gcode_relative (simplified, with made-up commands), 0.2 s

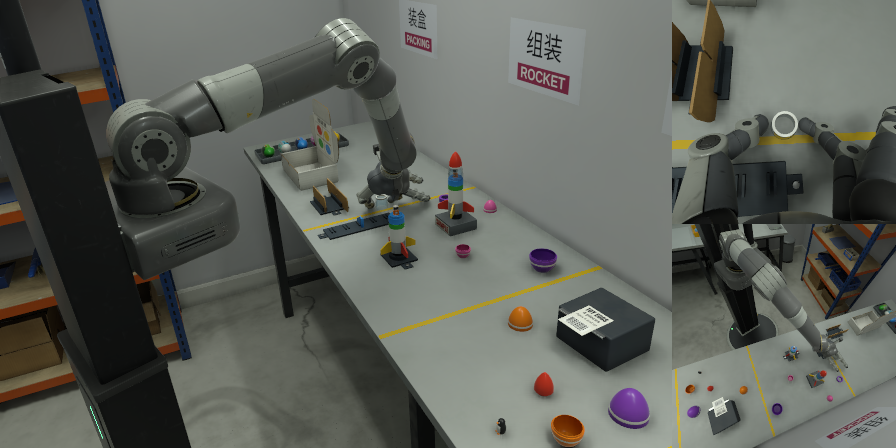R 748 227 26, 27 57 -77, 92 -39 3, 40, tips 0 -33 176, 30 124 157, 0 30 178, -30 124 157. Camera -237 -929 742, 51 73 -46, 78 -61 -10

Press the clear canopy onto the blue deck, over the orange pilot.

G91 G1 X0.0 Y0.0 Z0.0 A0.0 B0.0 C0.0 S32.4
M100 (thumb) 0.0 3.3 0.0
M100 (middle) 0.0 -3.1 0.0
